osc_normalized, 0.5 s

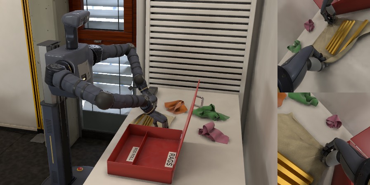R 591 24 814, 2 1 -100, 97 22 3, 6, tips 15 37 123, 21 58 125, 4 58 125, -12 53 122, -28 55 109. L 454 238 820, 2 -1 -100, -92 40 -2, 0, tips 15 -40 125, 21 -51 126, 4 -49 125, -13 -47 121, -27 -49 109. Base. Camera 1031 -1624 1747, -31 87 -38, 94 33 0

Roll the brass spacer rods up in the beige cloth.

[0.000, 0.000, 0.000, 0.000, 0.000, 0.000, 0.81, 0.000, 0.000, 0.000, 0.000, 0.000, 0.000, 0.000, 0.000, 0.000, 0.000, 0.000, 0.000, 0.000, 0.000, 0.000, -0.060, 0.021, 0.082, -0.002, -0.002, 0.161, 1.00, 0.000, 0.000, 0.000, 0.000, 0.000, 0.000, 0.000, 0.000, 0.000, 0.000, 0.000, 0.000, 0.000, 0.000, 0.000, 0.000, 0.000, 0.000]
